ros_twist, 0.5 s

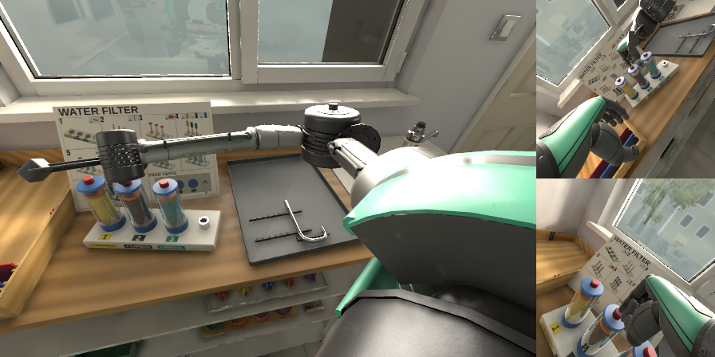R 588 -128 202, 35 -1 -94, 90 -28 34, 0, tips 21 44 80, 17 48 125, 6 43 74, -10 40 67, -22 39 60. L 497 154 261, -1 0 -100, -58 81 0, 50, tips 15 -14 124, 21 -79 125, 4 -79 125, -12 -80 122, -27 -82 109. Base. Head -45 37. Camera 94 -62 540, 52 -57 -64, -71 -70 5

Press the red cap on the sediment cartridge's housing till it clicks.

right_twist: {linear: {x: 0.082, y: 0.080, z: 0.025}, angular: {x: 0.00, y: 0.00, z: 0.00}}
right_gripper: {position: 0.000}
right_thumb: {thumb_x: 0.000, thumb_y: 0.000, thumb_z: 0.000}
right_index: {index_x: 0.000, index_y: -0.004, index_z: -0.001}
right_middle: {middle_x: 0.000, middle_y: 0.000, middle_z: 0.000}
right_ring: {ring_x: 0.000, ring_y: 0.000, ring_z: 0.000}
right_little: {little_x: 0.000, little_y: 0.000, little_z: 0.000}
left_twist: {linear: {x: 0.000, y: 0.000, z: 0.000}, angular: {x: 0.00, y: 0.00, z: 0.00}}
left_gripper: {position: 0.050}
left_thumb: {thumb_x: 0.000, thumb_y: 0.000, thumb_z: 0.000}
left_index: {index_x: 0.000, index_y: 0.000, index_z: 0.000}
left_middle: {middle_x: 0.000, middle_y: 0.000, middle_z: 0.000}
left_ring: {ring_x: 0.000, ring_y: 0.000, ring_z: 0.000}
left_little: {little_x: 0.000, little_y: 0.000, little_z: 0.000}
cmd_vel: {linear: {x: 0.000, y: 0.000}, angular: {z: 0.000}}
head: {pan: 0.00, tilt: 0.00}
